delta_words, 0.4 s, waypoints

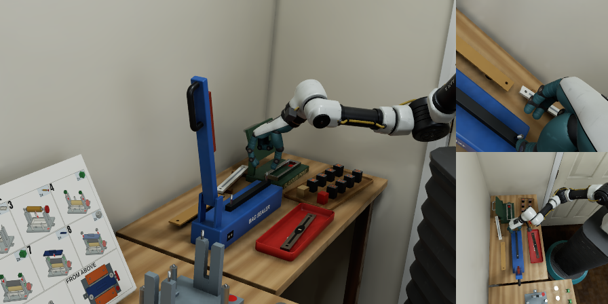R 141 621 1621, 1 100 -3, -92 2 40, 35, tips 15 22 124, 24 72 125, 6 72 125, -10 40 66, -22 39 60. Base. Camera 748, 2 34 94, 100 -7 0

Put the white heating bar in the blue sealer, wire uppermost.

R left 77 down 4 away 114 tipaway 1 ccw 2 open 1t500500500i500500500m500500500r500500500l501500500 B500500500
